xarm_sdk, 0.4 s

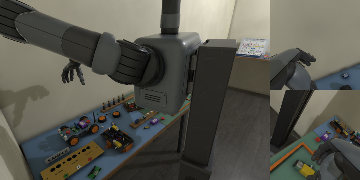R 161 -445 49, 0 0 -100, 6 100 0, 35, tips 17 21 123, 26 72 124, 6 73 124, -13 40 67. L 588 28 327, 0 0 -100, -100 0 0, 96, tips 17 13 122, 29 -106 123, 6 -107 125, -18 -107 121. Base. Camera -131 533 632, 48 -77 -42, -86 -51 -4
right.set_servo_cartesian([160.6, -444.6, 49.2, 179.8, -0.1, 176.6])
right.set_gripper_position(311)
right.move_thumb(16.7, 20.9, 123.4)
right.move_index(25.9, 72.4, 124.5)
right.move_middle(5.6, 72.7, 124.3)
right.move_ring(-13.1, 40.1, 67.1)
left.set_servo_cartesian([587.6, 28.5, 327.0, 180.0, 0.0, -90.0])
left.set_gripper_position(850)
left.move_thumb(16.9, 12.6, 122.0)
left.move_index(29.1, -106.0, 123.5)
left.move_middle(5.6, -106.9, 124.6)
left.move_ring(-18.0, -107.0, 121.0)
base.move(0.0, 0.0, 0.0)

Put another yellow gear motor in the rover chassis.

right.set_servo_cartesian([154.3, -442.7, 38.6, 179.9, 0.3, 175.4])
right.set_gripper_position(309)
right.move_thumb(16.6, 20.7, 123.5)
right.move_index(25.9, 72.0, 124.7)
right.move_middle(5.6, 72.1, 124.4)
right.move_ring(-13.1, 40.1, 67.4)
left.set_servo_cartesian([587.5, 28.3, 327.1, 180.0, 0.0, -90.0])
